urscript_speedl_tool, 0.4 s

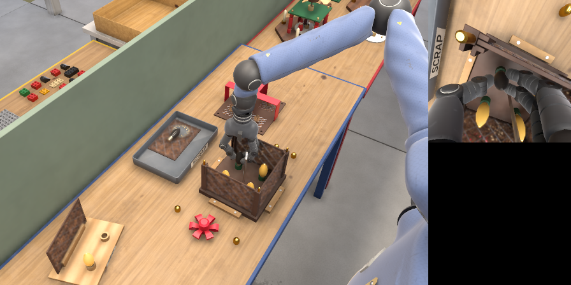R 111 1078 981, 0 100 -1, 98 0 -18, 17, tips 0 -20 176, 15 20 178, -15 19 178. Base. Camera 1161, 2 72 70, 100 -2 0

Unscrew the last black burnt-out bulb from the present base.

speedl(in_tool([0.000, -0.001, -0.004, 0.00, 0.00, 0.00]), a=5)
rq_move(215)
set_thumb([0.000, -0.028, 0.009])
set_index([0.000, 0.026, 0.007])
set_middle([0.000, 0.028, 0.008])
set_base([0.000, 0.000, 0.000])
